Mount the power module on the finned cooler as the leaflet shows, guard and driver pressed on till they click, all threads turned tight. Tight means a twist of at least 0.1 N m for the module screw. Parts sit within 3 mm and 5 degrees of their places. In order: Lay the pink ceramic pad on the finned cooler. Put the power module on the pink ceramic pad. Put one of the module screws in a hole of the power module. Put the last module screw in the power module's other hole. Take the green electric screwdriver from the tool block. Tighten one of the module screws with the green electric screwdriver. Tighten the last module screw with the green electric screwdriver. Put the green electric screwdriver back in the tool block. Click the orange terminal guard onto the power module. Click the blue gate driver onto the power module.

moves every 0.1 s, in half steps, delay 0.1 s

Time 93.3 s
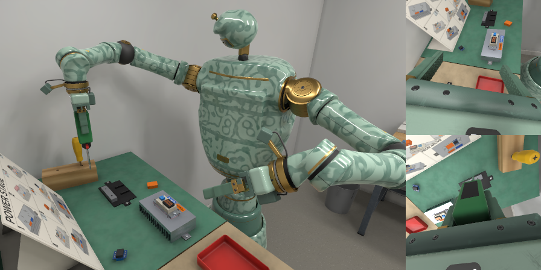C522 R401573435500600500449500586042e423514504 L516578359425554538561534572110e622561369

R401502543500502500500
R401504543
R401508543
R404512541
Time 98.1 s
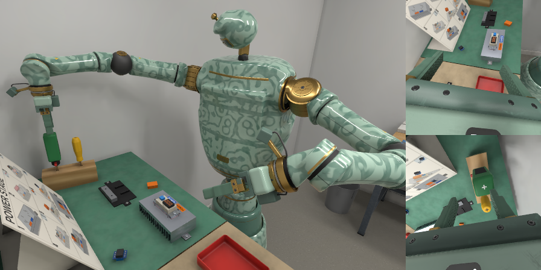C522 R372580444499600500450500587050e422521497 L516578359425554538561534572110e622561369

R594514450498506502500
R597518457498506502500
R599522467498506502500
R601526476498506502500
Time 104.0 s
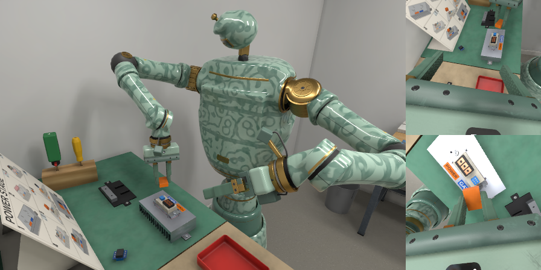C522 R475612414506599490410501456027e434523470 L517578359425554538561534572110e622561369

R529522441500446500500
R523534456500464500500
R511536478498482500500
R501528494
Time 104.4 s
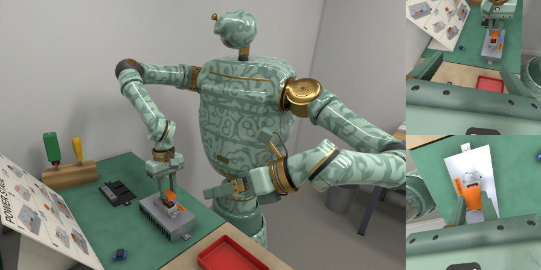C522 R480618404508599492426501432027e439530461 L517578359425554538561534572110e622561369

hold
hold
hold
R500504502
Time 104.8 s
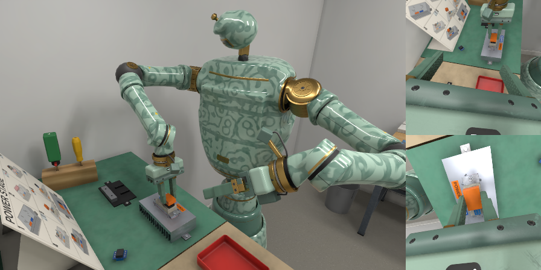C522 R480620404509599491427500432027e439531461 L517578359425554538561534572110e622561369

R499508504
R501512504
R502514502
R500518500
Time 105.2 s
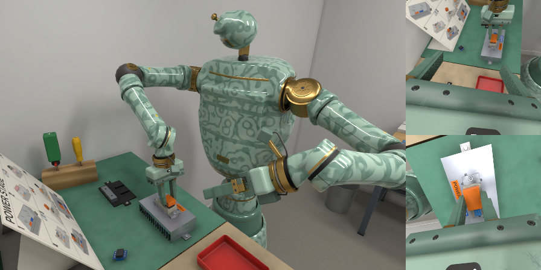C522 R480622404508599491426500432027e439532461 L517578359425554538561534572110e622561369

R500522502e506512493
R500522502e506512493
R500530502e506516493
R500532502
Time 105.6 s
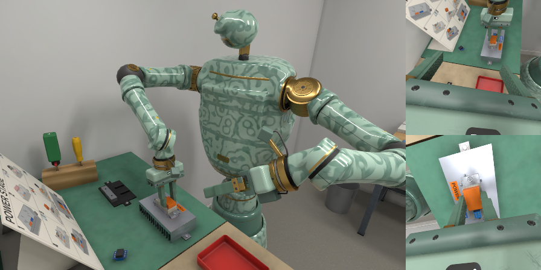C522 R480624404508599491426500432028e440532460 L517578359425554538561534572110e622561369

hold
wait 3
R502520502
R502512502
R502504500
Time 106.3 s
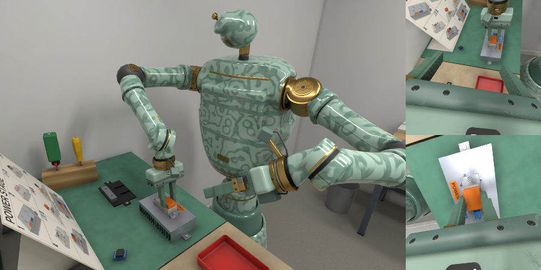C522 R480624404508599491426500432027e440532460 L517578359425554538561534572110e622561369

R502496500
R502494500
hold
hold
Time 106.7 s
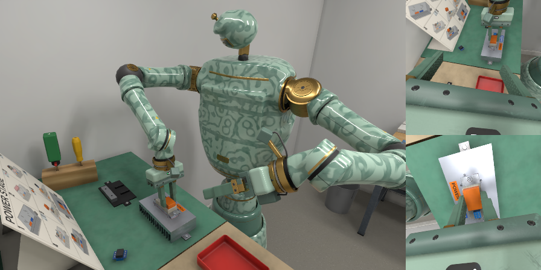C522 R480624404508599491426500432027e440532460 L516578359425554538561534572110e622561369

R502494500502500500516
hold
hold
hold
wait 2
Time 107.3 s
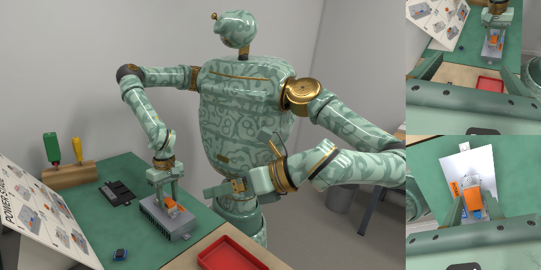C522 R480623404508599491426500432043e440532460 L517578359425554538561534572110e622561369

R500498502
R500484502
R498468500
R490456490498504498500
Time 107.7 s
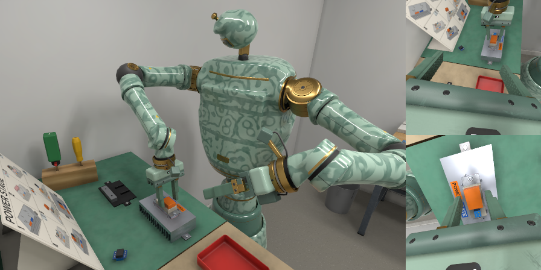C522 R480621404508599492427500432043e440529461 L517578359425554538561534572110e622561369

R481452476496510497500
R463464453495518495500
R450480436491526494511
R442496427489532494500
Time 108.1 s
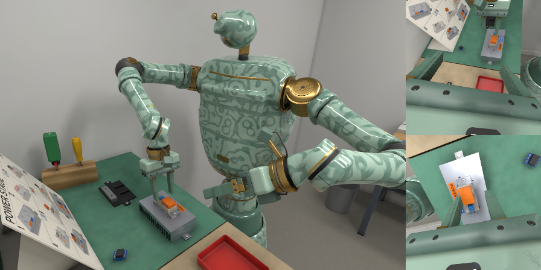C522 R474612397510599488420501440043e439528462 L517578359425554538561534572110e622561369

R440504424489534494500
R442514425489532494500
R442522427487532495500
R443534431486532497500
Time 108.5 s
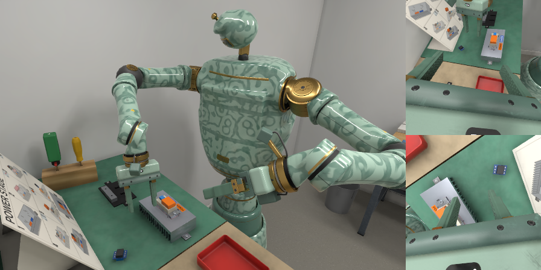C522 R462614381511597478408501460054e441537459 L517578359425554538561534572110e622561369

R448546436486532497500
R463558451488528500500
R477564471492520500500
R489556485496510501500
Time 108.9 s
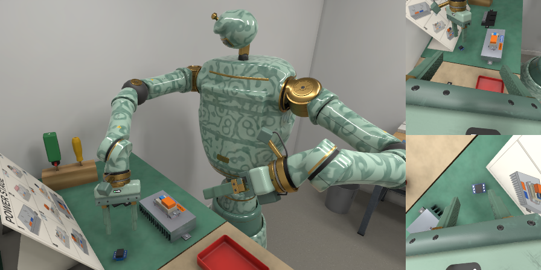C522 R452624369507595468402501480054e447549454 L517578359425554538561534572110e622561369

R497540495
R500522500
hold
hold
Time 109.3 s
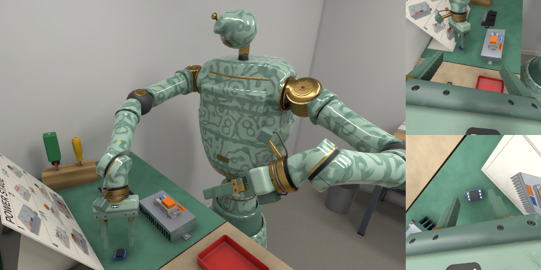C522 R451632368506594467401500483054e449553453 L517578359425554538561534572110e622561369

hold
R500508500
R500520500498502500500
R502530500
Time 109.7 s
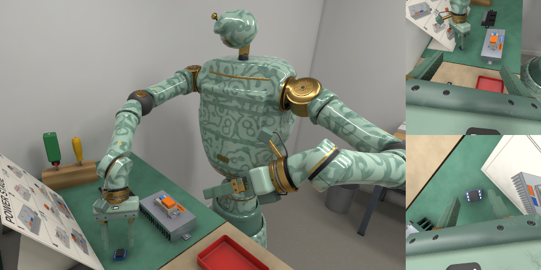C522 R451634368506594466401500484054e450554453 L517578359425554538561534572110e622561369

R502532500
R502528500
R500522502
hold
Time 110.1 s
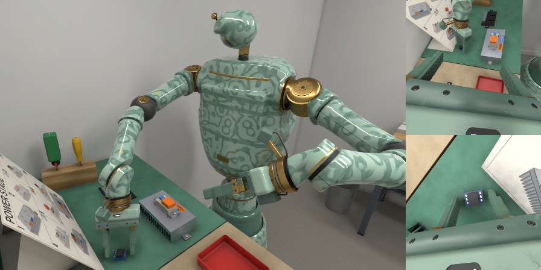C522 R451640368506594466401500484054e453559452 L517578359425554538561534572110e622561369

hold
R502500500
hold
hold
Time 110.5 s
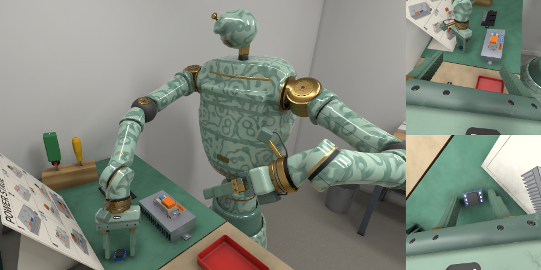C522 R451640368506594466401500484054e453559452 L517578359425554538561534572110e622561369

hold
R500498500500500500471
hold
R500498502
hold
